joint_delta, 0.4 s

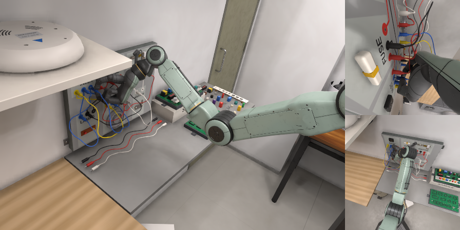R joints -37 44 78 41 -89 140, 575 599 288, -2 100 -6, -9 -6 -99, 0, tips 21 42 129, 25 67 131, 8 54 77, -14 51 68. Torso joints 732. Base. Camera -302 610 790, 78 -29 -55, -26 -96 13

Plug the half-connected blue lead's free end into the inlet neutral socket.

R500508484500506495501t502511495i502490494m500500500r500501499 B500500500
